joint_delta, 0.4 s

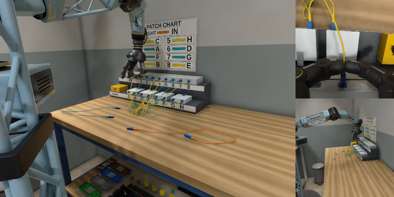R joints 51 72 49 54 -43 73 -53, 815 -439 147, -1 12 -99, 76 64 6, 0, tips 0 -12 158, 30 94 176, 0 8 161, -30 95 176. Torso joints 597. Base. Camera -366 -271 347, 94 -19 -28, -21 -98 -4

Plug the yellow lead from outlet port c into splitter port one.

R485515497453499521476500t500516488i500500500m500473479r500500500 B500500500
